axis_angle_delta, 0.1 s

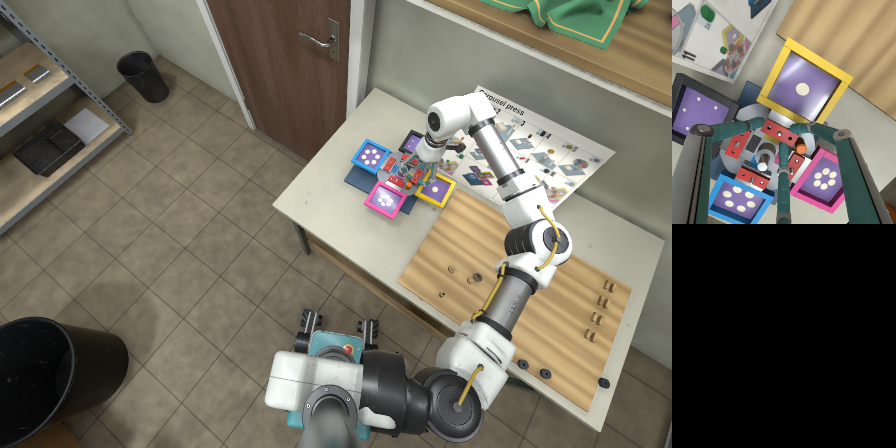R 671 -183 96, 1 0 -100, -92 40 0, 36, tips 0 -39 199, 15 8 200, -15 8 200. Base. Camera 137 2 958, 35 6 -93, 16 -99 0

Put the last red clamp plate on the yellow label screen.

position: 0.0 0.0 -0.3; gripper: 2.2; thumb: 0.0 0.7 -0.1; index: -1.3 -0.6 -0.5; middle: 1.3 -0.6 -0.5
base: 0.0 0.0 0.0
